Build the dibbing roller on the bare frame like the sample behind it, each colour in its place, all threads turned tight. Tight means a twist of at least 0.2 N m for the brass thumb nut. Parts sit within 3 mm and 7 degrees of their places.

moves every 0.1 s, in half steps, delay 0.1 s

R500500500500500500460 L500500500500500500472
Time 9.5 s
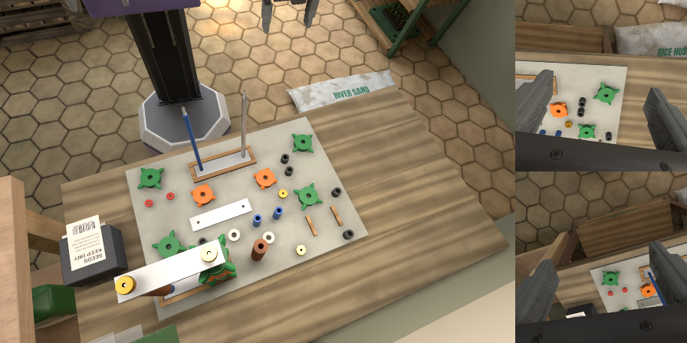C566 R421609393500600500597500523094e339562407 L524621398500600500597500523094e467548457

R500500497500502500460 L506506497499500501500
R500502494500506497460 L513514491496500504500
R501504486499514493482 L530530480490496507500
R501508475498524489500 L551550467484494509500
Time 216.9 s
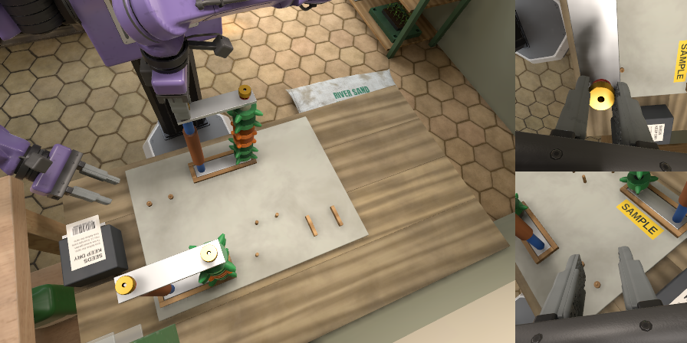C566 R429650301575564486481500402036e320611358 L469620334500600501497501400026e532583387

L500500500499642501500
L500500500499642501500
L500500500499642501500
L501500501499642501500
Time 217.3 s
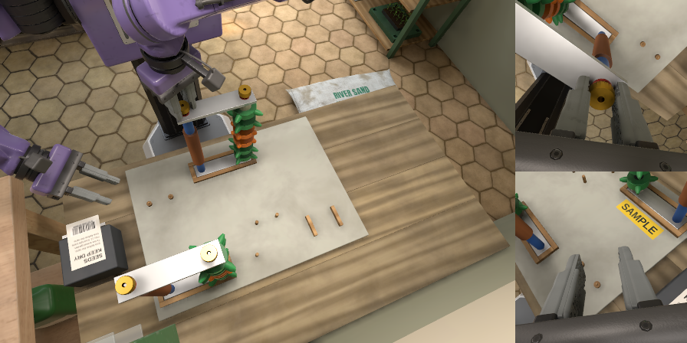C566 R429650301575564486481500402036e320611358 L469620334500600501425500433026e531580388

L500500500499640501500e501494504
L501500501499640501500
L500500500499642501500
L501500501499642501500
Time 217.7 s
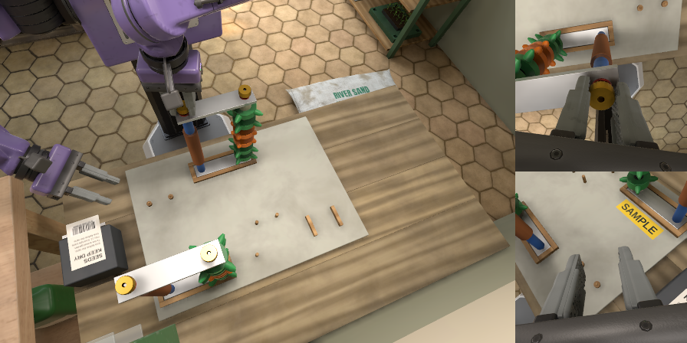C566 R429650301575564486481500402036e320611358 L469620334500600501400500508026e531578389

L501500501499642501500
L501500501499642501500
L500500500500642503500
L500500500501642501500
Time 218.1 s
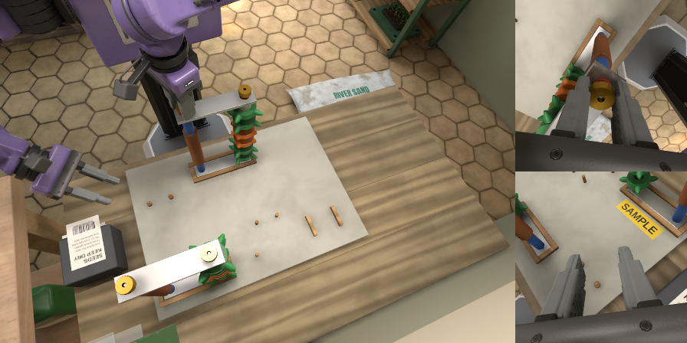C566 R429650301575564486481500402036e320611358 L469620334500600500437500578026e531576390

L501500501501640501500
L501500501500640500500
L501500501500642500500
L501500501500642500500
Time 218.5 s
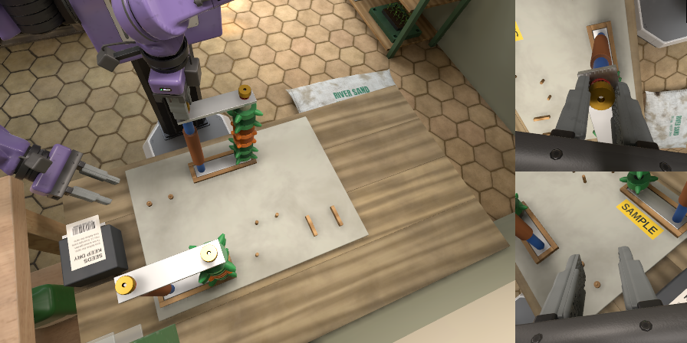C566 R429650301575564486481500402036e320611358 L469620334500600500513500599026e530574391

L501500501501642501500
L501500501501642501500
L501500501500642500500
L500500500500634500500
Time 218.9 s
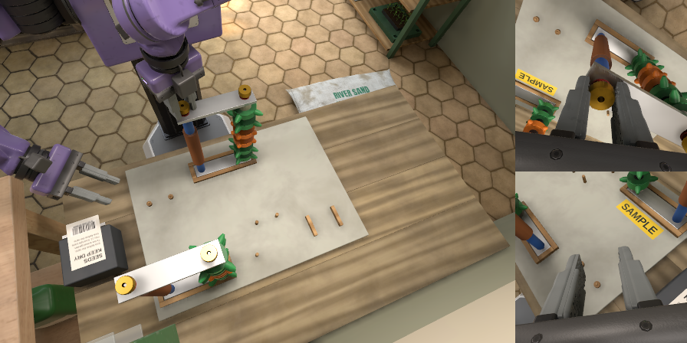C566 R429650301575564486481500402036e320611358 L469620334500600500581500559026e530573392

L500500500500596500500
L500500500500552500500
hold
hold
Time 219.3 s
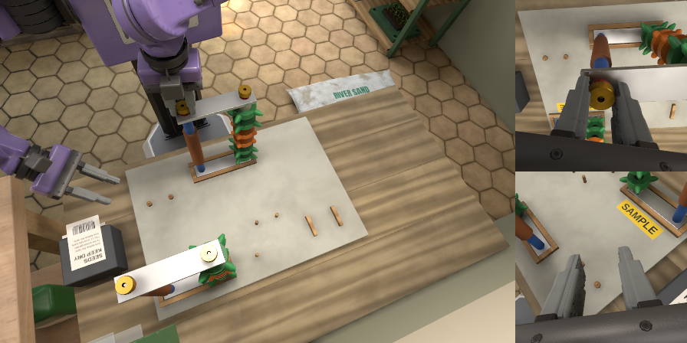C566 R429650301575564486481500402036e320611358 L469620334500600500599500511026e529572392

hold
hold
L500500500500456500510
L500500500499410501500
L500500500499374501500
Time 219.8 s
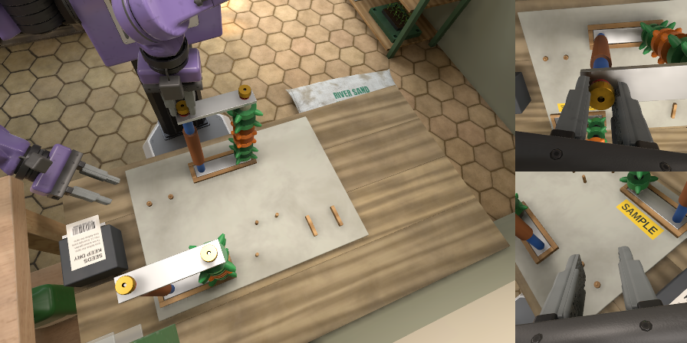C566 R429650301575564486481500402036e320611358 L469620334500600500599500514026e529572392

L500500500500362500500e507514496
L500500500500360500500
L500500500500358500500
L500500500499358501500
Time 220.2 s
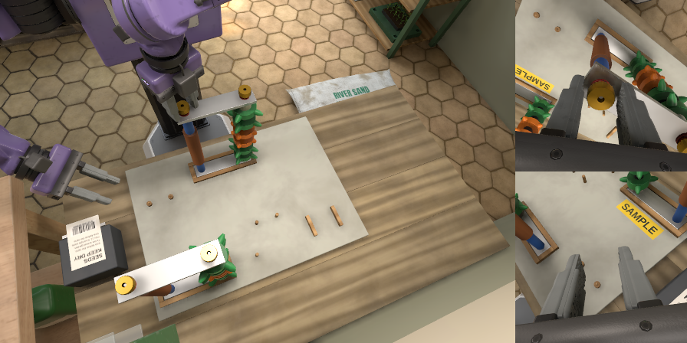C566 R429650301575564486481500402036e320611358 L469620335500600500563500578036e530574391

L501500501500358500500
L501500501500358500500
L501500501500358500500
L500500500500358500500
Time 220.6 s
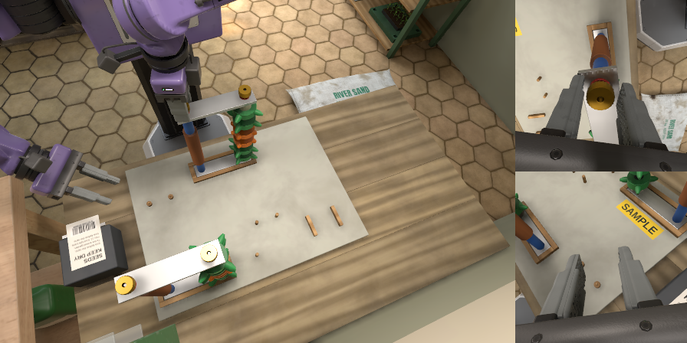C566 R429650301575564486481500402036e320611358 L469620335500600500487500599036e531575391

L500500500500358500500
L500500500500360500500
L500500500500360500500
L500500500500358500500
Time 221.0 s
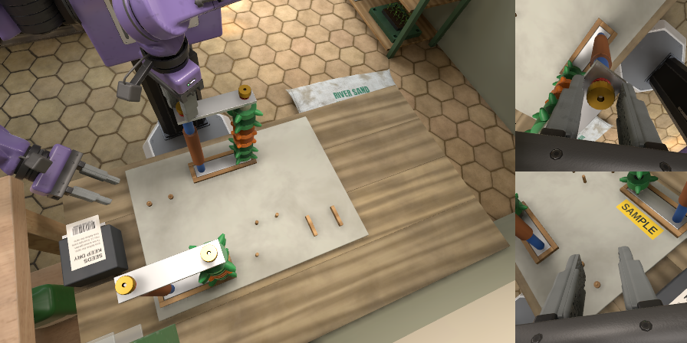C566 R429650301575564486481500402036e320611358 L469620335500600500419500559036e531576390

L500500500500358500500
L500500500500358500500
L500500500500358500500e505520493
L501500501500358500500
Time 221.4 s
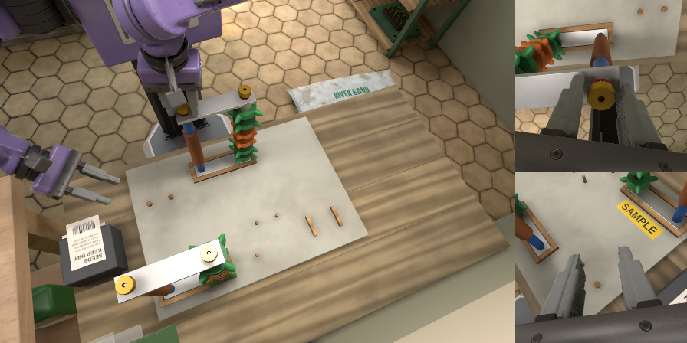C566 R429650301575564486481500402036e320611358 L469620334500600500402500482036e531578389

L500500500500358500500
L501500501500360500500
L500500500500360500500
L500500500501360501500
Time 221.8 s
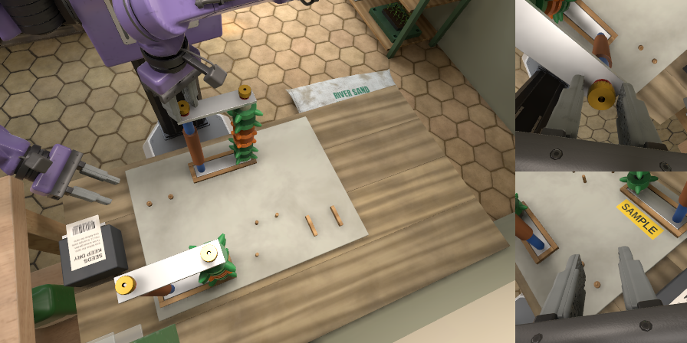C566 R429650301575564486481500402036e320611358 L469620334500600500446500416036e532581388

L500500500500358500500
L500500500501358501500
L500500500500358500500
L500500500500358500500
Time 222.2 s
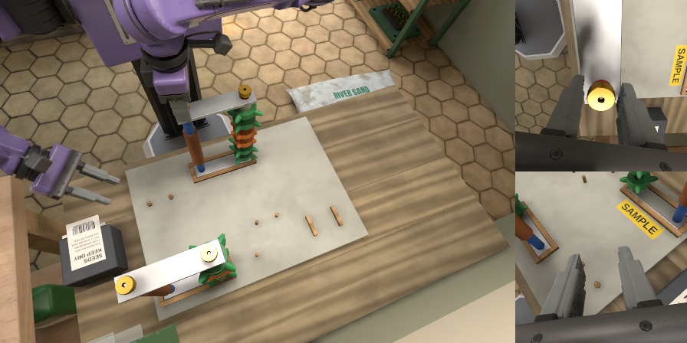C566 R429650301575564486481500402036e320611358 L469620334500600500523500403036e532584387

L500500500500366500500
L501500501500404500500
L501500501500448500500
hold
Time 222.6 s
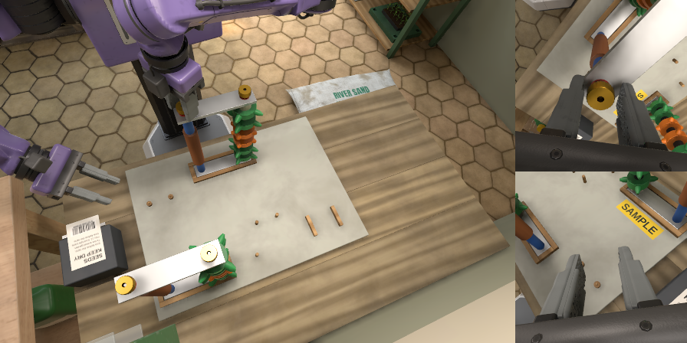C566 R429650301575564486481500402036e320611358 L469620334500600500583500445036e532587386

hold
hold
hold
L500500500500544500464
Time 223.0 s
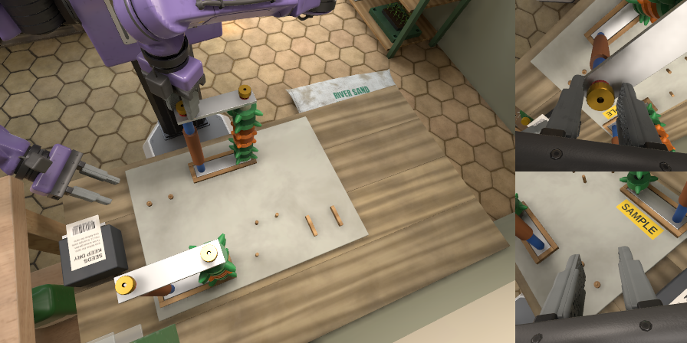C566 R429650301575564486481500402036e320611358 L469620335500600500588500452036e532587385

L500500500500590500500
L500500500500626500500
L500500500500638500500
L500500500500642500500
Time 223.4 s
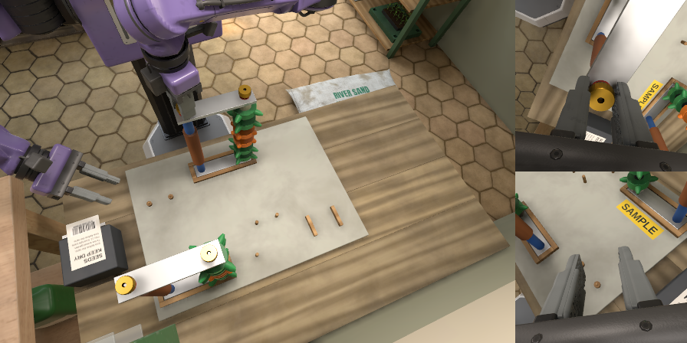C566 R429650301575564486481500402036e320611358 L469620335500600500555500416026e532586386

L499498501500642500500
L499498501500642500500
L499498501500642500500
L499498501500642500500
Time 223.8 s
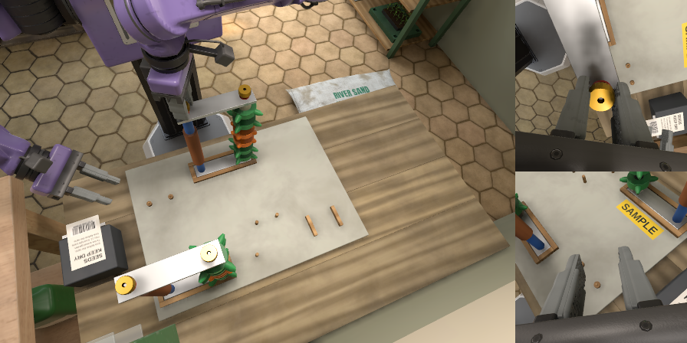C566 R429650301575564486481500402036e320611358 L469620335500600500477500403026e532582388

L500498500499642499500
L500498500499642499500
L500498500499642501500
L500498500500642500500
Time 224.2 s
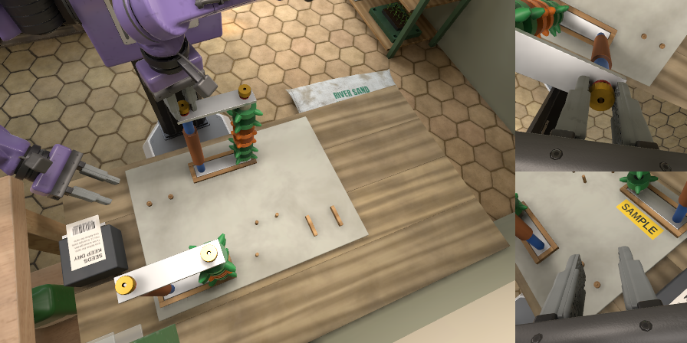C566 R429650301575564486481500402036e320611358 L469620334500600500413500450026e531579389

L500498500500642500500
L500498503499642501500
L500498503499642501500
L500498503499642501500
